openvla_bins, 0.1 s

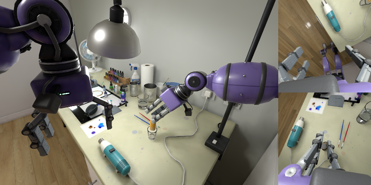R 68 104 594, -57 59 57, 63 -14 77, 18. L -146 106 316, 0 89 46, 93 -17 33, 128. Head -22 27. Camera 512, 0 -89 -45

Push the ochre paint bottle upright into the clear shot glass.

128 134 132 128 128 128 0 128 128 128 128 128 128 255 128 128
